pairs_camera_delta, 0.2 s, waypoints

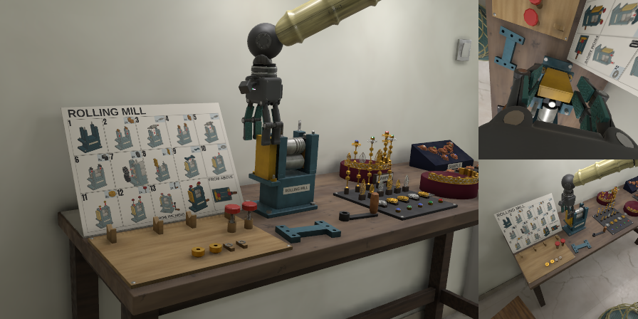R 56 -59 1233, -3 97 22, -55 -20 81, 65. Base. Camera 400, 4 -98 -22

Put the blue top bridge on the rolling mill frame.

position x=+6 y=-66 z=-20 rotation rx=-0.3 ry=-0.8 rz=+0.3 grip=-9 | base forward=+0 left=+0 turn_left=+0.0
